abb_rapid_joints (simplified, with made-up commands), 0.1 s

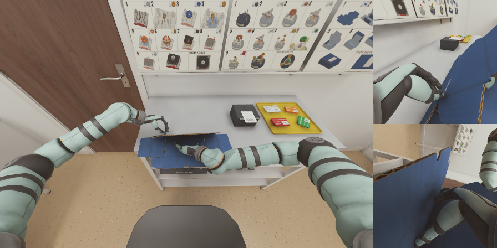R joints 58 42 -89 115 -5 -51 37, 443 -3 13, 83 4 -56, -2 100 5, 81, tips 12 -11 103, 18 85 105, 3 90 105. L joints 44 50 -42 96 111 -61 25, 471 101 79, -37 -50 -78, -80 60 0, 4, tips 13 -30 105, 18 -47 105, 3 -47 105. Torso joints 284. Base. Head 0 45. Camera 116 2 549, 65 0 -76, 0 -100 0
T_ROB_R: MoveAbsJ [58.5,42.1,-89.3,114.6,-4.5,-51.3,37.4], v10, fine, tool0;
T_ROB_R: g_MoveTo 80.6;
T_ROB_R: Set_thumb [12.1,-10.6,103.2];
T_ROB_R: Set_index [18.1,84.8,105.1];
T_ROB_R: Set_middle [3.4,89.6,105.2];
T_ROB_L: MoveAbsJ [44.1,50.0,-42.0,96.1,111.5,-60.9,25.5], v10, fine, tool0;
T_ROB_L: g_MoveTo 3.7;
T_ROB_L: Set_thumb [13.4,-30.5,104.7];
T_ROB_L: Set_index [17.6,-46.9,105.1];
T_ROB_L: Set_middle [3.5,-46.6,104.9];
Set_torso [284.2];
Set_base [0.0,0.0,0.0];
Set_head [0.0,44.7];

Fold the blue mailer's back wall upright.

T_ROB_R: MoveAbsJ [58.2,41.5,-90.4,113.7,-6.7,-52.6,38.5], v50, fine, tool0;
T_ROB_R: g_MoveTo 70.7;
T_ROB_R: Set_thumb [13.2,-10.2,103.8];
T_ROB_R: Set_index [22.5,73.6,107.1];
T_ROB_R: Set_middle [3.4,89.5,105.3];
T_ROB_L: MoveAbsJ [43.6,49.7,-43.8,97.5,104.8,-59.3,26.7], v150, fine, tool0;
T_ROB_L: g_MoveTo 5.6;
T_ROB_L: Set_thumb [11.6,-28.5,105.6];
T_ROB_L: Set_index [17.6,-47.1,105.4];
T_ROB_L: Set_middle [2.7,-46.5,105.4];
Set_base [0.1,0.0,0.0];
